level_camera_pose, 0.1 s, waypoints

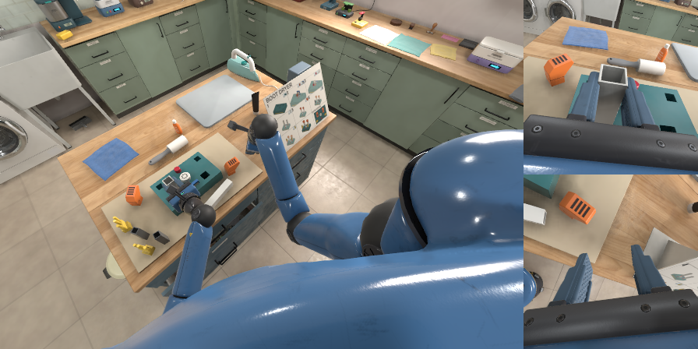R -44 604 514, -23 87 44, 15 -42 90, 52. L -342 651 363, -72 24 65, 67 0 74, 31. Base. Camera 1710, 0 85 53, 100 0 0
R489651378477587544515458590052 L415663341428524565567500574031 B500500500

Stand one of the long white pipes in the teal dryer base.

L414665341429527565567501574000
